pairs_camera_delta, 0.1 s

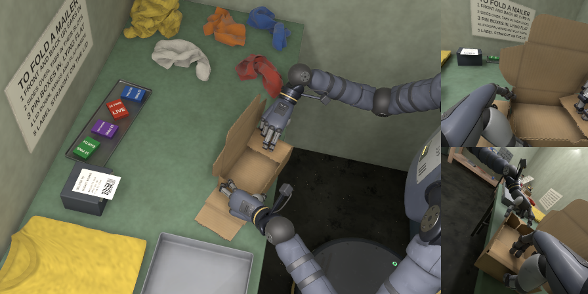R 163 -13 1508, -19 73 66, -49 51 -71, 38, tips 15 20 125, 24 73 125, 6 73 125, -10 41 64, -21 39 58. L 71 124 1404, 8 -19 98, 94 34 -1, 95, tips 17 9 123, 23 -96 127, 7 -105 125, -10 -40 66, -21 -39 60. Base. Camera 1246, 7 -59 -80

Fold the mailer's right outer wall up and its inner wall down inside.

R: position x=-1 y=+1 z=+2 rotation rx=-0.1 ry=+0.1 rz=-0.3 grip=-2 thumb thumb_x=+0 thumb_y=+1 thumb_z=+0 index index_x=+0 index_y=+0 index_z=+0 middle middle_x=+0 middle_y=-1 middle_z=+0 ring ring_x=+0 ring_y=+0 ring_z=+0 little little_x=+0 little_y=+0 little_z=-1 | L: position x=+3 y=+7 z=+10 rotation rx=-1.0 ry=+2.0 rz=-1.3 grip=-15 thumb thumb_x=+2 thumb_y=-3 thumb_z=+0 index index_x=-15 index_y=+8 index_z=-1 middle middle_x=+6 middle_y=+16 middle_z=+1 little little_x=+0 little_y=+0 little_z=+0 | base forward=+0 left=+0 turn_left=+0.0
